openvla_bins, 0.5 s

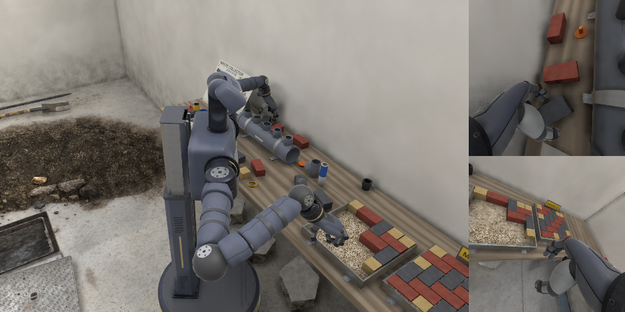R 291 273 1147, -2 83 56, 100 2 0, 54, tips 15 12 124, 24 81 126, 6 81 125, -10 40 66, -22 39 59. L 194 -238 2189, -30 74 60, -91 -41 4, 68, tips 15 -5 125, 24 -88 126, 7 -88 126, -10 -40 66, -22 -39 59. Base. Camera 1875, 2 -83 -56

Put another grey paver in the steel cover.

128 128 128 128 128 128 142 128 128 128 128 128 128 128 128 128 128 128 128 128 128 128 128 136 134 128 129 128 182 128 128 128 128 128 128 128 128 128 128 128 128 128 128 128 128 128 128
